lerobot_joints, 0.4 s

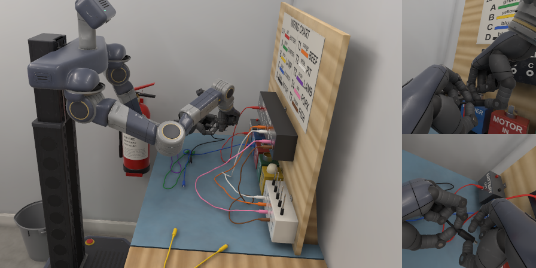R joints 7 77 -61 65 75 -76 -17, 563 65 160, -2 -3 -100, 39 92 -4, 7, tips 16 31 106, 18 61 108, 7 45 63, -10 42 56, -22 42 51. L joints 26 23 -81 100 107 80 -57, 544 79 164, 95 -8 -31, -27 -72 -64, 0, tips 17 -37 106, 19 -53 109, 6 -44 66, -10 -40 59, -21 -40 53. Torso joints 559. Base. Camera 465 -1362 786, 0 91 -41, 100 3 7
{"right_j1.pos": 7.2, "right_j2.pos": 77.1, "right_j3.pos": -60.6, "right_j4.pos": 64.6, "right_j5.pos": 74.8, "right_j6.pos": -76.3, "right_j7.pos": -17.0, "right_grip.pos": 7, "right_thumb_x.pos": 16.0, "right_thumb_y.pos": 30.9, "right_thumb_z.pos": 106.5, "right_index_x.pos": 18.1, "right_index_y.pos": 60.7, "right_index_z.pos": 107.6, "right_middle_x.pos": 6.7, "right_middle_y.pos": 44.8, "right_middle_z.pos": 63.0, "right_ring_x.pos": -9.7, "right_ring_y.pos": 41.7, "right_ring_z.pos": 56.1, "right_little_x.pos": -21.8, "right_little_y.pos": 41.7, "right_little_z.pos": 50.7, "left_j1.pos": 26.0, "left_j2.pos": 22.6, "left_j3.pos": -80.9, "left_j4.pos": 100.1, "left_j5.pos": 106.7, "left_j6.pos": 79.6, "left_j7.pos": -56.5, "left_grip.pos": 0, "left_thumb_x.pos": 17.3, "left_thumb_y.pos": -36.6, "left_thumb_z.pos": 106.4, "left_index_x.pos": 19.3, "left_index_y.pos": -52.8, "left_index_z.pos": 108.7, "left_middle_x.pos": 6.2, "left_middle_y.pos": -44.1, "left_middle_z.pos": 66.2, "left_ring_x.pos": -9.8, "left_ring_y.pos": -40.4, "left_ring_z.pos": 58.8, "left_little_x.pos": -21.3, "left_little_y.pos": -39.9, "left_little_z.pos": 53.5, "t1.pos": 559.4, "forward.pos": 0.0, "left.pos": 0.0, "turn_left.pos": 0.0}

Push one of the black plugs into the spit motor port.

{"right_j1.pos": 7.2, "right_j2.pos": 77.2, "right_j3.pos": -60.6, "right_j4.pos": 64.6, "right_j5.pos": 74.8, "right_j6.pos": -76.3, "right_j7.pos": -17.0, "right_grip.pos": 10, "right_thumb_x.pos": 17.2, "right_thumb_y.pos": 28.8, "right_thumb_z.pos": 106.4, "right_index_x.pos": 17.5, "right_index_y.pos": 64.7, "right_index_z.pos": 108.0, "right_middle_x.pos": 6.7, "right_middle_y.pos": 43.4, "right_middle_z.pos": 73.3, "right_ring_x.pos": -9.7, "right_ring_y.pos": 40.6, "right_ring_z.pos": 63.7, "right_little_x.pos": -21.4, "right_little_y.pos": 39.6, "right_little_z.pos": 56.6, "left_j1.pos": 26.0, "left_j2.pos": 22.6, "left_j3.pos": -80.9, "left_j4.pos": 100.1, "left_j5.pos": 106.7, "left_j6.pos": 79.6, "left_j7.pos": -56.5, "left_grip.pos": 0, "left_thumb_x.pos": 18.4, "left_thumb_y.pos": -46.0, "left_thumb_z.pos": 101.1, "left_index_x.pos": 20.9, "left_index_y.pos": -42.8, "left_index_z.pos": 102.2, "left_middle_x.pos": 6.2, "left_middle_y.pos": -44.1, "left_middle_z.pos": 63.2, "left_ring_x.pos": -9.8, "left_ring_y.pos": -41.3, "left_ring_z.pos": 56.8, "left_little_x.pos": -21.3, "left_little_y.pos": -40.9, "left_little_z.pos": 51.2, "t1.pos": 559.4, "forward.pos": 0.0, "left.pos": 0.0, "turn_left.pos": 0.0}
